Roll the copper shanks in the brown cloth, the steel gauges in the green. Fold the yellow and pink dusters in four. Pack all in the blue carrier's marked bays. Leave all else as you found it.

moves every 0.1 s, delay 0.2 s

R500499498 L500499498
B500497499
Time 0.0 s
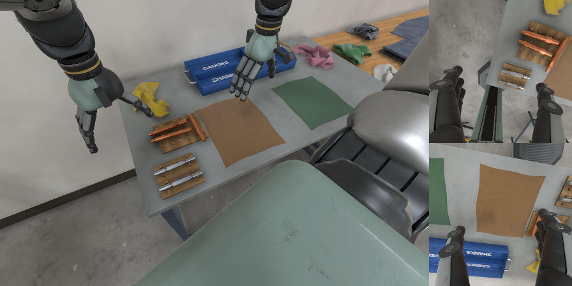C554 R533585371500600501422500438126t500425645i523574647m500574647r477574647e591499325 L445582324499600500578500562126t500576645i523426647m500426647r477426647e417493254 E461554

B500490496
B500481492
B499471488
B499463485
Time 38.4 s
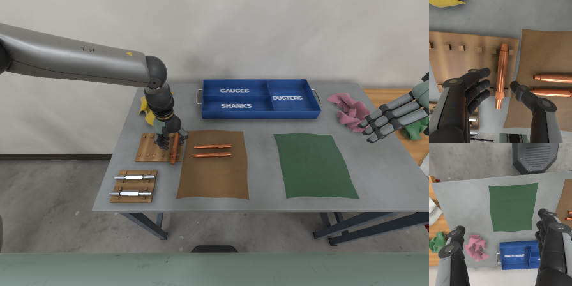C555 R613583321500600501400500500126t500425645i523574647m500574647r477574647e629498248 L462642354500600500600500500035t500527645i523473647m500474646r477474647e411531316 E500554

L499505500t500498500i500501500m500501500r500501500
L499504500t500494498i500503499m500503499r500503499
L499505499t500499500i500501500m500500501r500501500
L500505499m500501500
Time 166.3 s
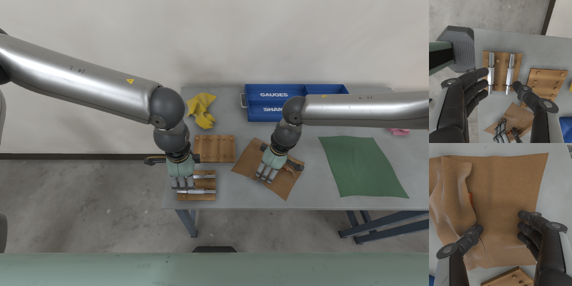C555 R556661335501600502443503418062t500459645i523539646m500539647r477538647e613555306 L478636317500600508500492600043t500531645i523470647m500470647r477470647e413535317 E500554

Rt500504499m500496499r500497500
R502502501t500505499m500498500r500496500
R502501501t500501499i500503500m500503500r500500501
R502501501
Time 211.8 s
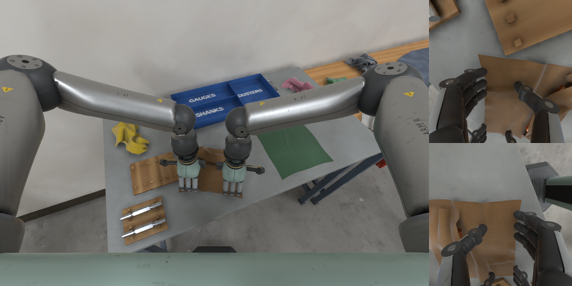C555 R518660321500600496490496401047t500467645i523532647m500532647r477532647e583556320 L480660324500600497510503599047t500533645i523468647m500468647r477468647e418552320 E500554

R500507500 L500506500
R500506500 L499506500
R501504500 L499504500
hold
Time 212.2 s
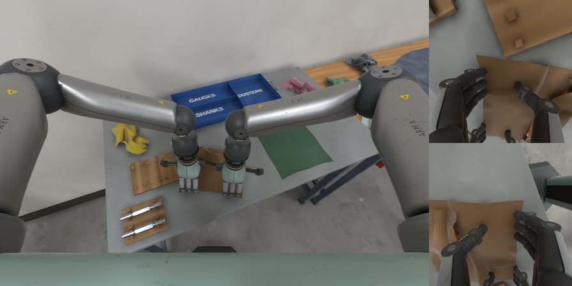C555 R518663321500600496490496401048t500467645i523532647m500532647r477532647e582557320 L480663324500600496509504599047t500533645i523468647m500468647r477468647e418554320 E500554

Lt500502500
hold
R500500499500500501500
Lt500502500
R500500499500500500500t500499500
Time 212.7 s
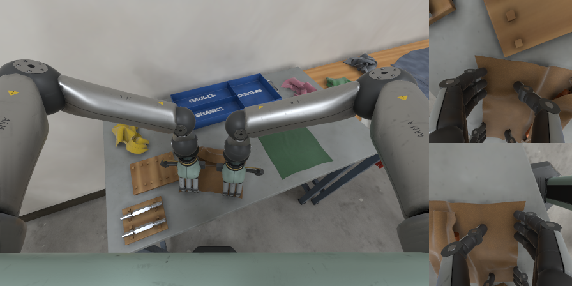C555 R518664321500600497490497401047t500467645i523532647m500532647r477532647e582558320 L480663325500600496509504599047t500533645i523468647m500468647r477468647e418554320 E500554

Rt500499499
Lt500503501
L500501499
R500501499
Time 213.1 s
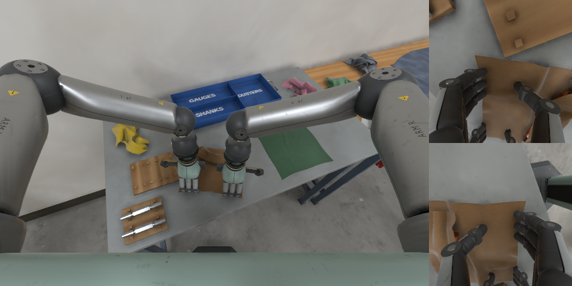C555 R518664321500600497490497401048t500466645i523532647m500532647r477532647e583558320 L480663325500600496509504599047t500533644i523468647m500468647r477468647e418554320 E500554

hold
hold
R500501499
Rt500499501
Lt500503501
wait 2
R500501500i500499500r500499500 Lt500499500i500501500m500501500
Rt500505499i500496499m500497499r500496499 L499502501t500494499i500503499m500504499r500503499
R500502501t500514497i500492498m500492498r500492498 Lt500485497i500508499m500508499r500508499
R500501501t500524493i500487497m500487497r500487497 L500501501t500477493i500513497m500513497r500513497
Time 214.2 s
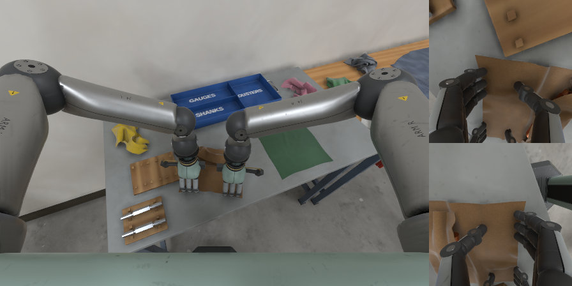C555 R518664321500600497490497401048t500467645i523532647m500532647r477532647e583558320 L480663325500600497509503600047t500533645i523468647m500468647r477468647e418554320 E500554

R500501500t500530489i500483496m500483496r500483496 Lt500471489i500517496m500517496r500517496
Rt500523491i500486497m500486497r500486497 L500500500t500479492i500514497
R500499500t500512496i500490498m500490498r500490498 L500500500t500512506i500496503m500496503r500497503
R500499499t500481509i500509504m500508504r500509504 L500499499m500491504r500492504
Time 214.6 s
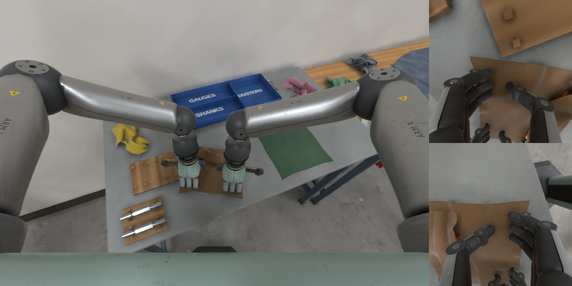C555 R518665322500600497490497401016t500486639i523519644m500520644r477519644e582558320 L480664325500600496509504599015t500513639i523480644m500481644r477480644e419554320 E500554

hold
Lt500510503i500495501
Ri500506501m500505501 Lt500508502i500498500
Rt500492502 Lt500507502
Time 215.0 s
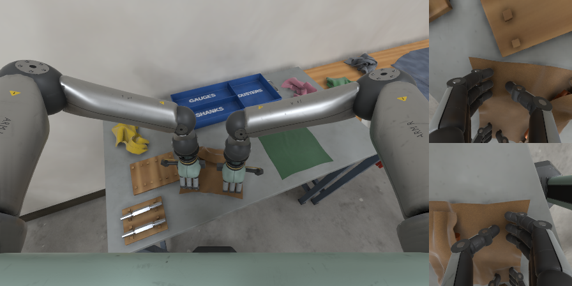C555 R518665322499600497490497401016t500485642i523518646m500519645r477518645e582559320 L480664326500600496509504599023t500519643i523478647m500478647r477478646e419554320 E500554

Rt500492502i500501500 Lt500507502
Rt500492502 Lt500507502
Rt500497501r500499500 Lt500502501i500501500m500501500
Rt500503499i500498499m500498499r500497499 Lt500496499i500503499m500503499r500502499
R501502501t500511497i500494498m500494498r500493498 L500502501t500489497i500506498m500507498r500506498
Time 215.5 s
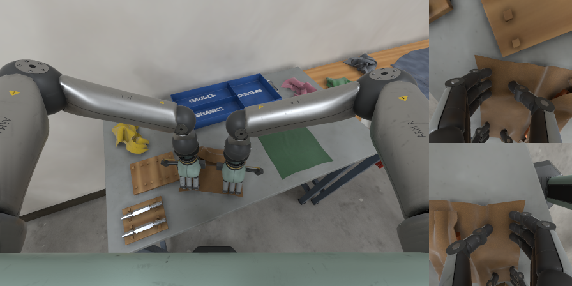C555 R518664322499600497490497401029t500477644i523524647m500523647r477523647e583558320 L481664326500600496509504599029t500524645i523476647m500477647r477477647e419554320 E500554

Rt500520493i500489497m500489497r500489497 Lt500481493i500510497m500511497r500510497
R501501500t500527487i500484495m500485495r500485495 L500501500t500475488i500514495m500514495r500515495
R500500500t500523489i500486496m500486496r500486496 L500500500t500478489i500513496m500513496r500514496
R500500500i500489497m500489497r500489497 L500499500t500484492i500511497m500511497r500511497
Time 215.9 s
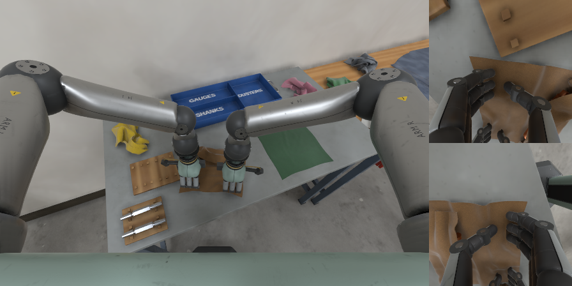C555 R518665322499600497490497401009t500489640i523516644m500516644r477515644e583558320 L481664326500600496509504599008t500511641i523484644m500485645r477484644e419554320 E500554

R500500501t500484510i500508505m500507504r500508505 L500500500t500515509i500492505m500494504r500492505
R500499499i500509505m500503503r500510505 L500499499i500492505m500497503r500491505
Rt500493505i500504502m500500501r500504502 L500499498t500505504i500496502m500501500r500496502
Rt500511495i500493498m500493498r500493498 Lt500488494i500507497m500507497r500507497
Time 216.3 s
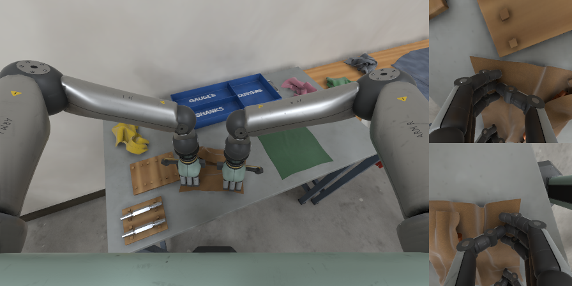C555 R518665323499600497490497401000t500496639i523509644m500513645r477508644e583559320 L481664327500600496509504599000t500504639i523490644m500488645r477491644e419555320 E500554

Rt500522487i500488495m500488495r500487495 Lt500478488i500512495m500512495r500512495
Rt500519489i500489496 Lt500482490r500511496
Rt500508497i500496499m500494499r500495499 Lt500514506i500492504m500496502r500492504
Rt500504499i500500501m500493498r500500501 Lt500514507i500491505m500499502r500490505
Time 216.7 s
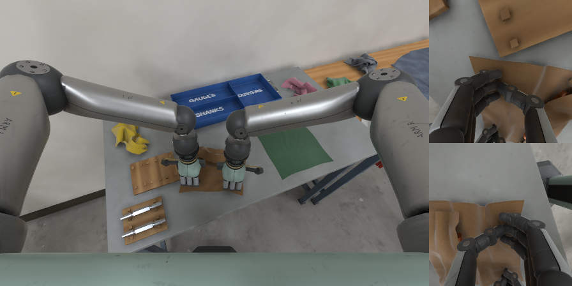C555 R518665323499600497490497401000t500500638i523504642m500511644r477503642e583559320 L480664326500600496509504599000t500501638i523495642m500489645r477496642e419555320 E500554

R500500499t500497503i500505503m500495500r500505503 L500501500m500499502
R500501500t500487507i500508505m500501502r500510505 Lt500504502i500500501r500499501
R501502501t500489506m500501501r500507504 L500502500i500499501r500499501
Rt500501500i500499500m500498499r500499500 L500503501t500494498i500504499m500503499r500504499
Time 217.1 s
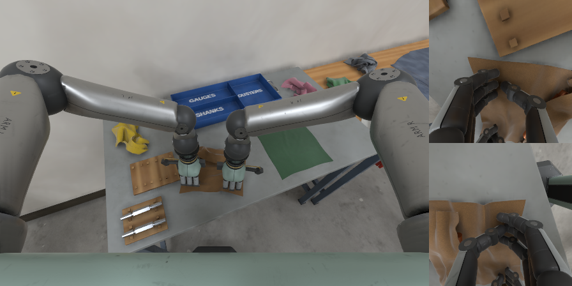C555 R518665323499600497490497401000t500499640i523504643m500512646r477503643e583559320 L481664327500600496509504599003t500509643i523489646m500489646r477489646e419555320 E500554

R501502501t500517491i500491496m500491496r500490496 L500502502t500484492i500509496m500509496r500510496
R501502501t500527483i500485493m500485494r500485493 Lt500475484i500515493m500515493r500515493
R500501501t500522485 Lt500477485i500513494m500515494r500513494
Rm500484494r500492496 L500501499t500481488
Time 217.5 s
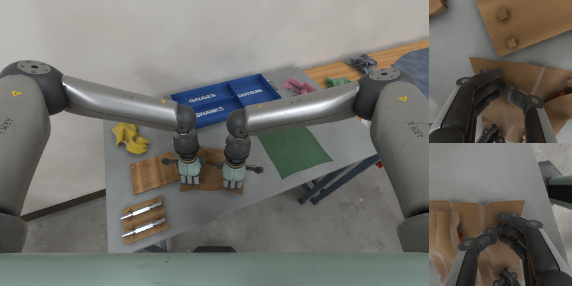C555 R518665324499600497490497401000t500500640i523502643m500511645r477501643e583559320 L481664328500600496509504599000t500503641i523495644m500491645r477495644e419555320 E500554

R500499498t500517488i500497499m500482493r500496499 L500499499t500510506i500490506m500500501r500490506
Lt500507506i500492507m500503501r500492507
R500500499m500481493 Lt500505505i500494506r500494506
Ri500499500m500480492 Li500501502m500504500r500501502
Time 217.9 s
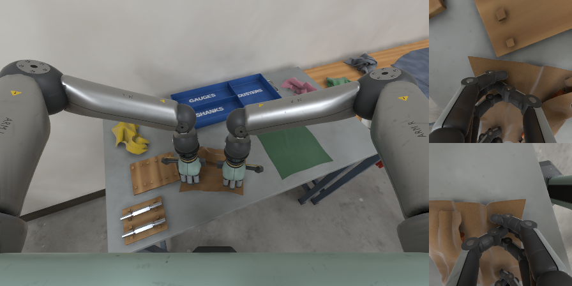C555 R518665324499600497490497401000t500505638i523493639m500514646r477491639e583558320 L481664328500600496509504599000t500502641i523500643m500488646r477500643e419554320 E500554

Lt500498501i500504500m500505500r500504500
Rt500514490i500499500m500479492r500499500 Lt500497501i500503500m500505500r500503500
Rt500514490i500499500 Lm500506500
Rt500515490i500499500 Lm500507499
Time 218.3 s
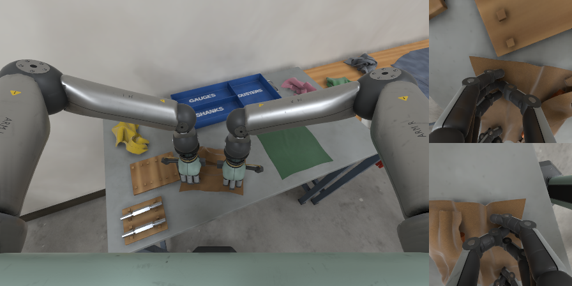C555 R518665324499600497490497401000t500507637i523492639m500515646r477490639e583558320 L481664328500600496509504599000t500504644i523499646m500491647r477499646e419554320 E500554

Ri500498500m500478492r500499500 Lm500508499
Rt500516489m500477492r500498500 Lm500509498
Rt500517488i500498499m500476491r500498499 Lt500487493i500506497m500510495r500506497
Ri500497499m500475490r500497499 Lt500475485i500512494m500516492r500512494
Rt500518487m500474490 Lt500467476i500516491m500522488r500516491
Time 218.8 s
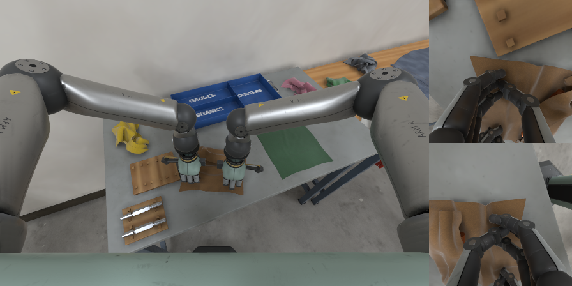C555 R518664324499600497490497401000t500507639i523490639m500516647r477489639e583558320 L481663328500600496509504599000t500504646i523500646m500491649r477500647e419554320 E500554

Lt500470478m500523489
Rm500478492 Lt500474480i500506496m500522490r500506496
R500497498t500510493i500505503m500480493r500505503 L499498497t500484488i500496502m500521492r500496502
R500493498t500498501i500511506m500483496r500512506 L499494497t500497497i500488506m500516495r500488506
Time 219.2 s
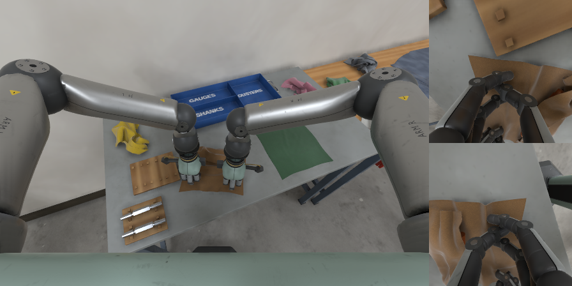C555 R518664324499600497490497401000t500507640i523488638m500516648r477486638e583558320 L481663328500600496509504599000t500496642i523514639m500487649r477514639e419554320 E500554

R500492499t500486504i500519507m500490498r500520507 L500493499t500514504i500479508m500509497r500479508
R501494499t500486506i500512506m500488499r500514506 L501494499t500510504i500486506m500512497r500486506
R500496499t500490502i500511503m500494498r500511503 Lt500510504i500489504m500507498r500488504
Rt500496500i500502501m500493498r500502501 L500498499t500531508i500483502m500494498r500483502
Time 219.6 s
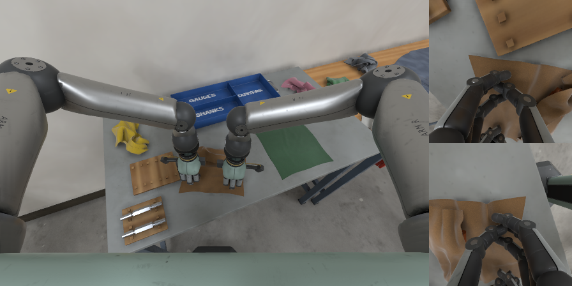C555 R518662324499600497490497401000t500501643i523497643m500513648r477497643e583557320 L480662327500600496509504599000t500498642i523505643m500487649r477505643e419553320 E500554

R500498499t500498498i500504500m500499498r500504500 Lt500561501m500492498
R500498499501500500500t500501499i500501500m500498499r500501500 L500499499501500500500t500513501i500502500m500505499r500503500
Rt500497499i500504500m500502499r500504500 Lt500482494i500505500m500505500r500505500
R500499499t500499500i500502501m500501500r500502501 L500499499501500500500t500475495i500500499m500500499r500500499
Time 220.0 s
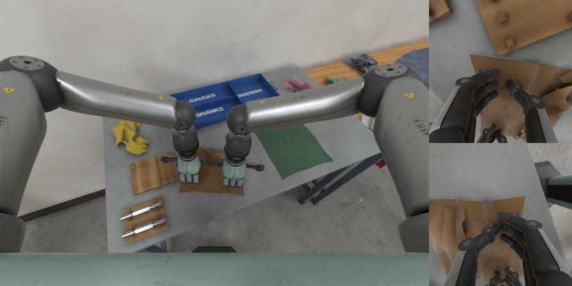C555 R519661324500600497490497401000t500491645i523506646m500507647r477506646e583556320 L481661327500600496509504599023t500528651i523487647m500487647r477487647e419552320 E500554

R500499499501500500500t500495500i500505500m500504500r500505500 Lt500488495i500492500m500492500r500492500
Rt500498500i500502500m500502500r500502500 L500499499501500500500t500492497i500498500m500498500r500498500
Rt500495500i500504500m500505500r500504500 Lt500498498i500498500m500498500r500498500
R500499499501500500500t500499500i500501500m500502500r500501500 L500499498501500500500t500500499i500499500m500499500r500499500
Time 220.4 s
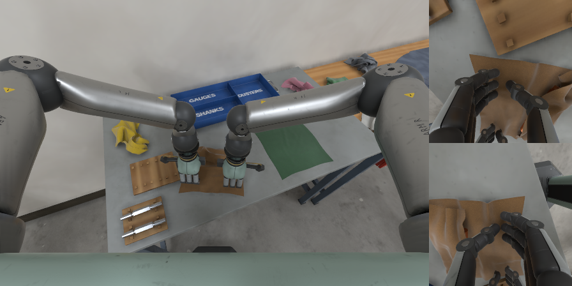C555 R518661324499600498490498401001t500490645i523509647m500509646r477509647e583556320 L481661328500600497509503600013t500518646i523488646m500488646r477488646e418552320 E500554

Rt500496500i500504500m500504500r500504500 Lt500505500i500494500m500494500r500494500
Rt500498500i500502500m500501500r500502500 L500500499501501500500t500501500i500498500m500499500r500498500
Rt500495500i500505500m500504500r500505500 Lt500504500i500496500m500497500r500496500
Rt500493500i500507500m500507500r500507500 Lt500506500i500495500m500494500r500494500
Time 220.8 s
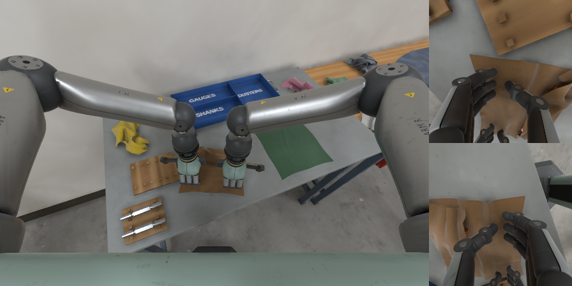C555 R518661324499600499490499400008t500486645i523512647m500513646r477512646e583556320 L481661327500600499509502600015t500517645i523485647m500485647r477485647e418552320 E500554

Rt500490500i500510500m500510500r500510500 Lt500509500i500491500m500491500r500491500
Rt500489500i500511500m500511500r500511500 Lt500511500i500489500m500489500r500489500
Rt500488500i500512500m500512500r500512500 Lt500511500i500489500m500489500r500490500
Rt500490500i500509500m500510500r500509500 Lr500493500
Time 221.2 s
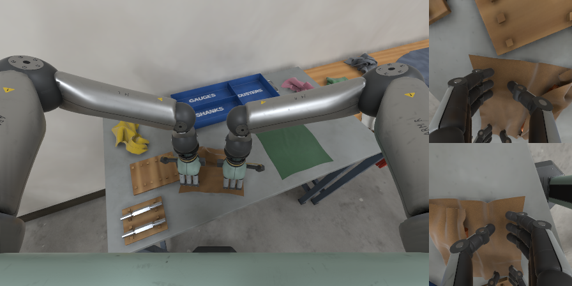C555 R518661324500600499490499401021t500480645i523519647m500519646r477519646e583556320 L481661327500600499510501599026t500523645i523479647m500479647r477478647e418552320 E500554

Ri500506500r500506500 L500499499
Rm500503500
Rt500499500i500501500m500500501r500501500
R500499498t500498500i500501500m500501500r500501500 L500499496t500501500r500499500
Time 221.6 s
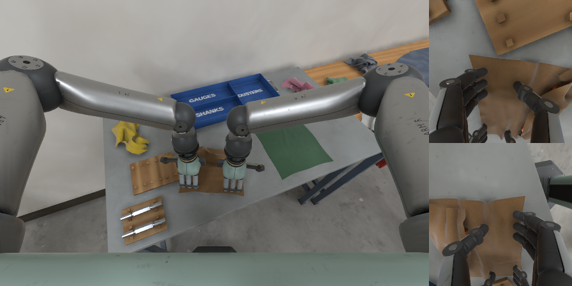C555 R518661324500600499490499401045t500468645i523531647m500531647r477531647e583556320 L481661327500600499510501599046t500533645i523468647m500468647r477469647e418552320 E500554

R500500497501500499500t500499500 L499500493
Rt500498500i500501500r500501500 L499500491500499499500t500501500i500499500m500499500r500499500
R500501497i500501500r500501500 L499501491
R500503498 L500503495
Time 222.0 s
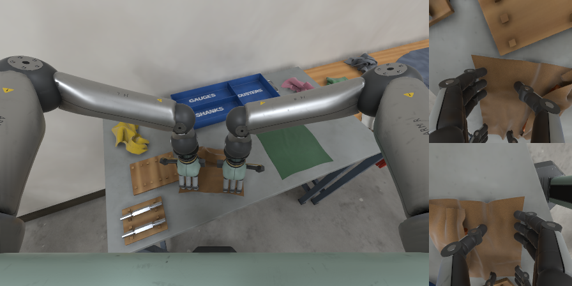C555 R518661323500600500490500401048t500466645i523532647m500532647r477532647e583556320 L480661326500600499510501599048t500534645i523468647m500468647r477468647e418552320 E500554

R500506499 L501506498
R500505499 L501505499
hold
hold
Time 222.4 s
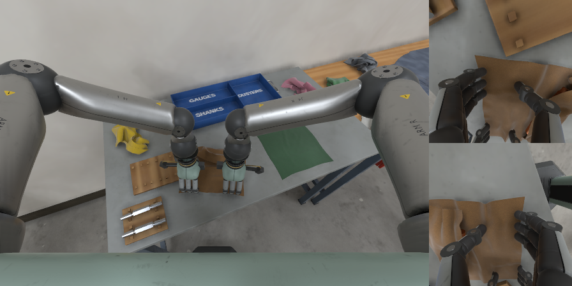C555 R518663323500600500490500400049t500465645i523533647m500533647r477533646e582557320 L480663324500600499509501600049t500534645i523467647m500467647r477468647e417554319 E500554

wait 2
R501501499 L500501499
R501502500 L500502499
R500502499 L500502499
R500502499 L500502499
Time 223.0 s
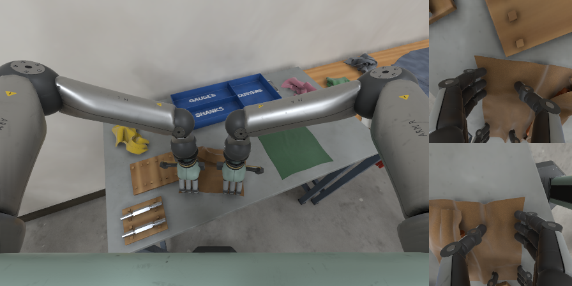C555 R518663323500600500490500400049t500465645i523533647m500533647r477533646e582558320 L480663324500600499509501600049t500534645i523467647m500467647r477468647e417554319 E500554

R500503499 L500503499t500501500
R500503499
hold
Rm500501500 Lt500502500r500499500
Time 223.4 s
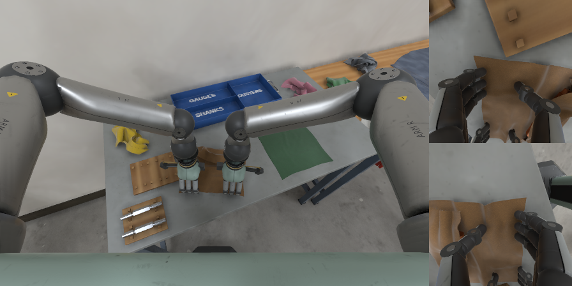C555 R518664323500600500490500400049t500465645i523533647m500533646r477533646e582558320 L480664325500600499509501600049t500534645i523467647m500467647r477467647e417555320 E500554

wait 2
R500502499i500501500r500501501
Rt500501500i500500501 Lt500501500
Rt500505499i500497500m500498500r500498500 L500502499t500495500i500503500m500503500r500503500
Rt500511498i500494499m500495499r500495499 Lt500490498i500506499m500506499r500506499
Rt500515497i500492499m500493499r500493499 Lt500485497i500508499m500508499r500508499
Rt500517495i500490498m500490498r500490498 Lt500482495i500510498m500510498r500510498
